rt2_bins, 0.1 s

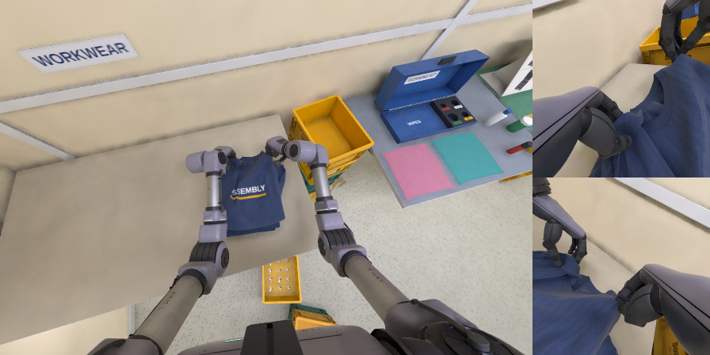R 595 -68 123, 1 19 -98, 92 39 9, 0, tips 12 52 119, 21 57 125, 5 56 125, -11 51 122, -29 52 109. L 597 111 81, -7 -20 -98, -94 33 0, 14, tips 15 -32 124, 22 -60 125, 5 -61 125, -12 -61 122, -31 -62 110. Base. Camera 216 -6 834, 36 -4 -93, -11 -99 0

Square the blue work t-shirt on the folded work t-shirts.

0 128 128 128 128 128 128 255 128 128 128 128 128 128 128 128 128 128 128 128 128 128 128 129 128 128 128 128 128 208 128 128 128 128 126 128 128 127 128 128 126 128 128 128 128 128 128 128
